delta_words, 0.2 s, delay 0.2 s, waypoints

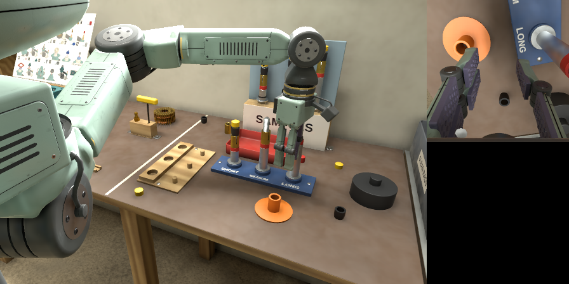R 174 355 600, -1 100 0, 63 1 78, 42. Base. Camera 1236, 0 47 88, 100 1 0

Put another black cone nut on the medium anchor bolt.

R right 104 down 48 near 65 tipaway 1 ccw 57 B500499500
